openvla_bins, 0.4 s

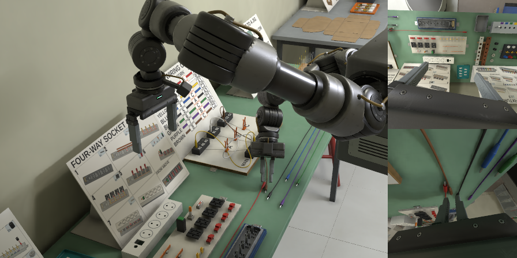R 242 165 1640, -7 98 -18, 99 4 -16, 15. L -89 16 1139, 5 87 49, -62 41 -67, 110. Base. Camera 998, -5 -87 -49

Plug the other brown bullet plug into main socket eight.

128 125 127 132 128 127 35 128 128 128 128 128 128 255 128 128 128
